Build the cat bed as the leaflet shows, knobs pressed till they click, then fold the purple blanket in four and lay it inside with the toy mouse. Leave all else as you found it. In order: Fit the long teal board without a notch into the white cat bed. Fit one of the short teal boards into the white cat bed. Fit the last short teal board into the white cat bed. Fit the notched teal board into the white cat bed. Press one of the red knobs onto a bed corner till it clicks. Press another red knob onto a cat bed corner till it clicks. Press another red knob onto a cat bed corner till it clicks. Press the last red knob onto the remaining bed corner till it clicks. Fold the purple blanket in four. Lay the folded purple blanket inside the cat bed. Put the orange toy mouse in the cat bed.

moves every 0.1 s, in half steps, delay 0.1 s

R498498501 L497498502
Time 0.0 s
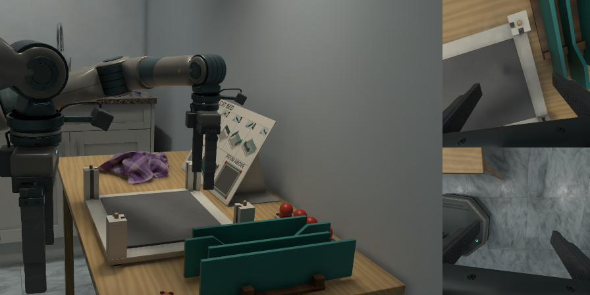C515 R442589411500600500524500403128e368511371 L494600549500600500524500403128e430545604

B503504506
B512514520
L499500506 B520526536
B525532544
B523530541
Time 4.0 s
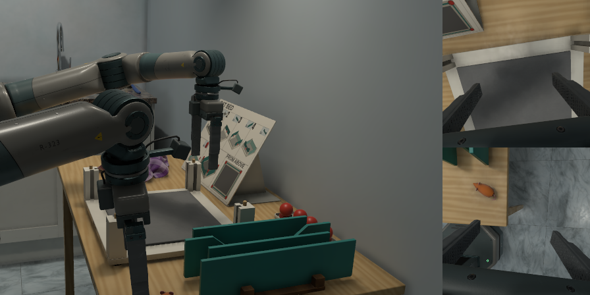C515 R472605439506598519526517405128e400554377 L493599589500600500538500407128e422545635

R546520543502496496500e578578513
R548514549500496493500e584566521
R549508551498494494500e585554528
R550502555497494492500
R548494556496494491500
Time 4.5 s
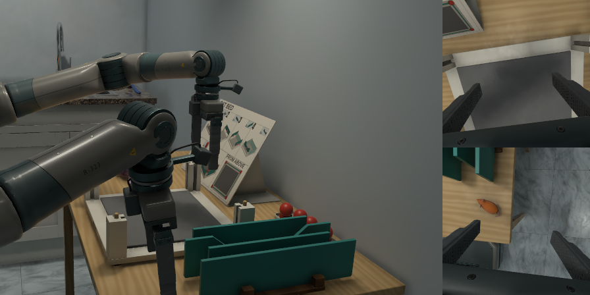C515 R482609448508598520529517406128e415569379 L493600589500600500538500407128e422545635

R547488558494494489500e583526540 Le504504495
R544482554493494490500e576518543
R541478554493494490500e574506544
R540472552491494489500e571498544 Le502502496
R536472548491494489500e563494543
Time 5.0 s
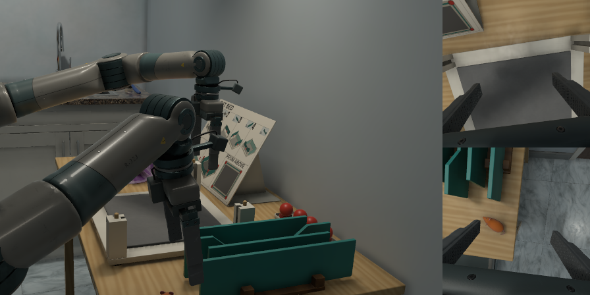C515 R491607459513598516534511407128e430574387 L493599589500600500538500407128e422545635

R531470544491496489500e556490540
R526472538493498490500e548486536
R523474533493498490500e543488533
R518476527494498492500e533488527
R514480522495498494500e527490522
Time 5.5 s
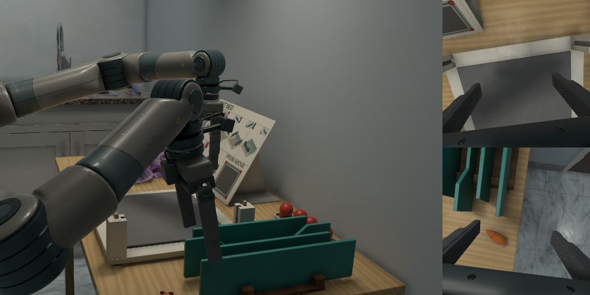C515 R497602467520597511537503407128e441572394 L493599589500600500538500407128e422545635

R508482517496498495500e521492517
R506488511e515494513
R500492507e509496508
R498496504499500498500
hold
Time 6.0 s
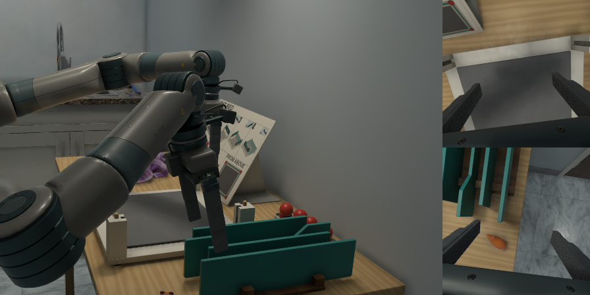C515 R499599469522597510538501407128e445570397 L493600589500600500538500407128e422545635

hold
hold
hold
R498496501
R514502512500500503482 L479496519502498499500
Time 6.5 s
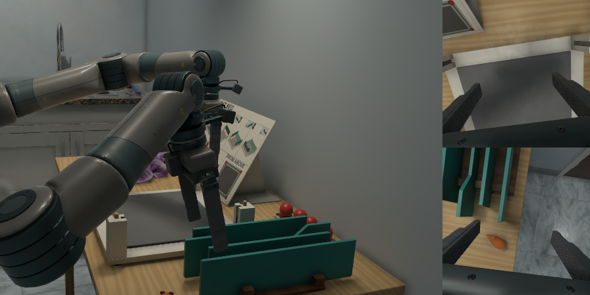C515 R499599469522597509538500407128e445570397 L493599589500600500538500407128e422545635

R544512532498500507500 L448490550503496498500
R572522551494500512463 L419486582505492496500
R590526565494500515500 L401484601506492495500
R595530568494500515482 L391484608508490497500
R597530567494500515500e584496607 L387482606508490497500
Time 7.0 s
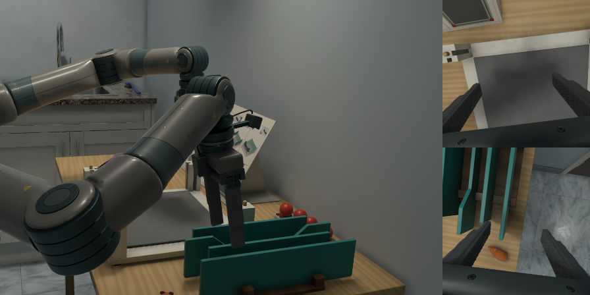C515 R511603477515599507538501407076e454571407 L481598601502600503541502409128e414544648

R597530567493500513481e578488612 L387482606509490498500
R598530569493500513500e576482618 L387482606509490498500e401488594
R598528569493500513482e570480625 L387482609509490498500e395490590
R599526567493500513500e566482636 L387480609508490497500e392492585
R583524555493500510500e552488621 L387482609508490497500e388500581
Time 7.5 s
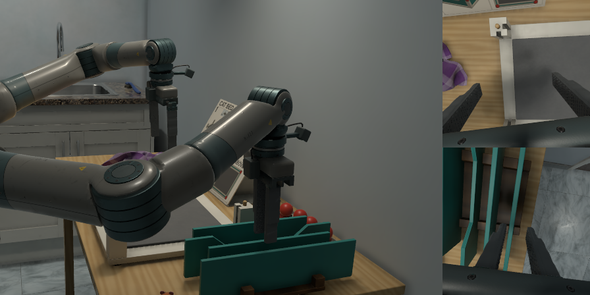C515 R530609491503600503538501408036e470569429 L460595622505599509548506412128e394541668

R552516535 L389482608508490497500e383504574
L387482606509490498500
L387480606509490498500e377500559
L389482605509490498500e369496553
L389482605508490497500e367502547
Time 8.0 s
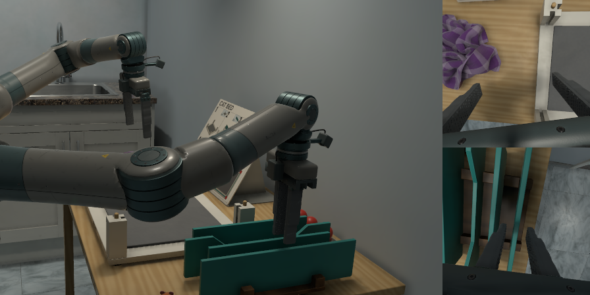C515 R539612497499600500538500408036e476567444 L438591643507599515554509416128e370541683

L389484605508490497500e369516543
L390484607508490497500e372528537
L390482607508490497500
L389482605509488498500
L407484586
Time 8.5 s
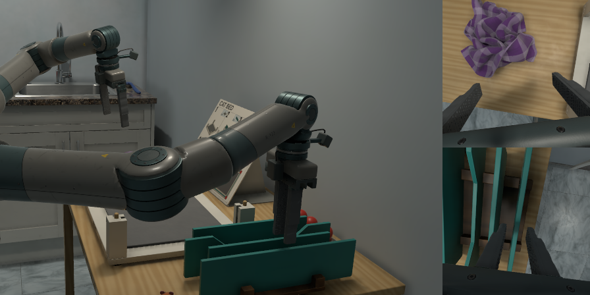C515 R539612497500600500538500408036e476567444 L416588665508598520559512420128e342544692

L440490556504494499500
hold
hold
hold
hold
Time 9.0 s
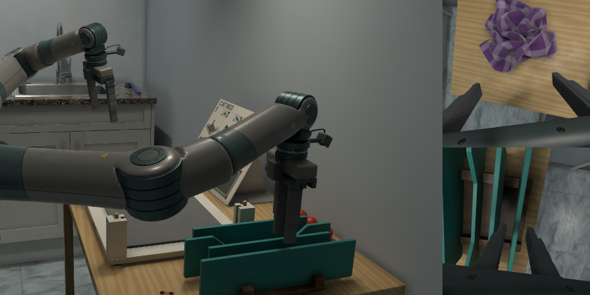C515 R539612497500600500538500408036e476567444 L406587674508597523562513423128e329550694

hold
hold
hold
R496496498 L498496497
hold
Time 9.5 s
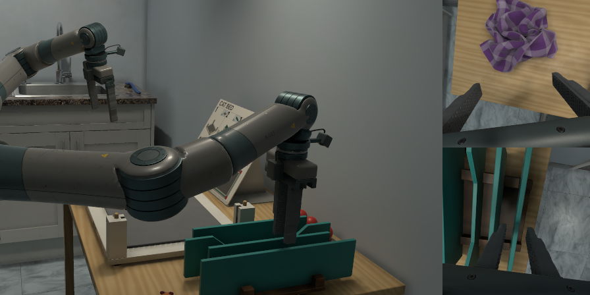C515 R539612497500600500538500408036e476567444 L406587674508597523562513423128e329550694

hold
R499496498
hold
hold
hold
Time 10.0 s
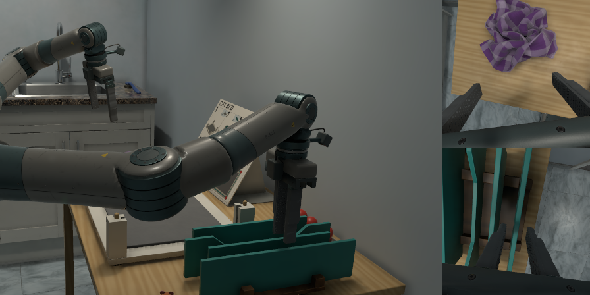C515 R539612497500600500538500408036e476567444 L406586674508597523562513423128e329550694

R499544498
R499588498
R500614497
R500604497
R499570498
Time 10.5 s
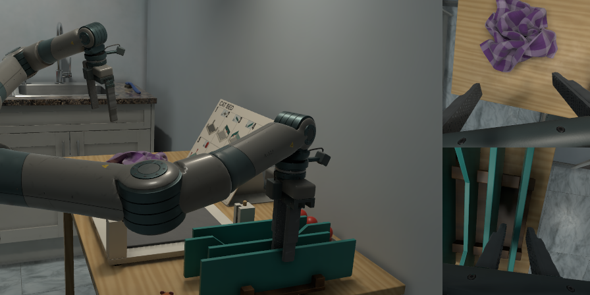C515 R539624497500600500538500408036e476573443 L406586674508597523562513423128e329550694

hold
hold
R497502500502500499464
hold
hold
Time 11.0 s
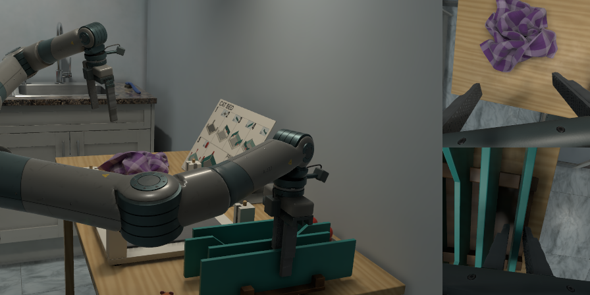C515 R539631497500600500538500408011e475577441 L406586674508597523562513423128e329550694

hold
R497492500
R497466500
R499430498e504462512 Le504498499
R499390498e507442520
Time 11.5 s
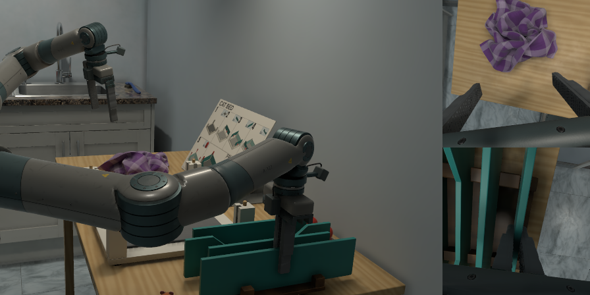C515 R539629496500600500538500408009e475577441 L406587674508597523562513423128e329550694

R498366501e508426527
R495354506e502410529
R491358514499498498500e500394533
R482390536499486498500e502412539
R475426562500470500500e504440545
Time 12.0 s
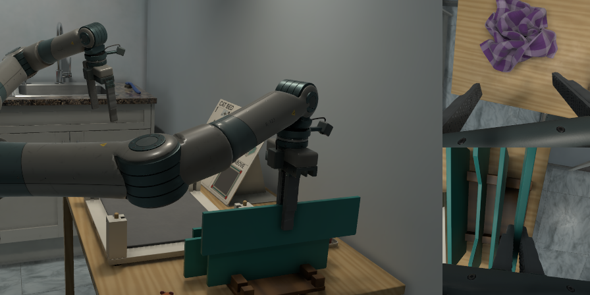C515 R539604498500600500539500408009e476562445 L406586674508597523562513423128e329550694

R467462586500458500500e508460550
R463484599500452500500e510468556
R460492606500450500500
R457496608500450500500
R458496610500450500500
